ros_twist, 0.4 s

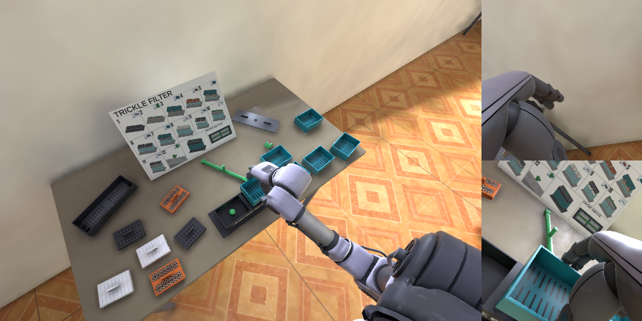R 397 -338 877, 0 0 -100, 98 -18 0, 74, tips 15 3 125, 25 92 125, 5 92 125, -12 42 56, -28 39 51. L 502 409 1071, 29 21 -93, -91 -25 -34, 96, tips 15 12 123, 26 -105 124, 5 -106 125, -16 -106 122, -40 -102 103. Base. Head -46 57. Camera 208 -50 1577, 38 -39 -84, -72 -70 0

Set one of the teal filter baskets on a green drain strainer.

right_twist: {linear: {x: -0.001, y: 0.007, z: -0.012}, angular: {x: 0.00, y: 0.00, z: 0.00}}
right_gripper: {position: 0.060}
right_thumb: {thumb_x: 0.004, thumb_y: 0.000, thumb_z: 0.001}
right_index: {index_x: 0.000, index_y: 0.000, index_z: 0.000}
right_middle: {middle_x: 0.000, middle_y: 0.000, middle_z: 0.000}
right_ring: {ring_x: -0.001, ring_y: 0.005, ring_z: -0.004}
right_little: {little_x: -0.001, little_y: 0.002, little_z: 0.000}
left_twist: {linear: {x: 0.000, y: 0.000, z: 0.000}, angular: {x: 0.00, y: 0.00, z: 0.00}}
left_gripper: {position: 0.096}
left_thumb: {thumb_x: 0.000, thumb_y: 0.000, thumb_z: 0.000}
left_index: {index_x: 0.000, index_y: 0.000, index_z: 0.000}
left_middle: {middle_x: 0.000, middle_y: 0.000, middle_z: 0.000}
left_ring: {ring_x: 0.000, ring_y: 0.000, ring_z: 0.000}
left_little: {little_x: 0.000, little_y: 0.000, little_z: 0.000}
cmd_vel: {linear: {x: 0.000, y: 0.000}, angular: {z: 0.000}}
head: {pan: 0.00, tilt: 0.00}
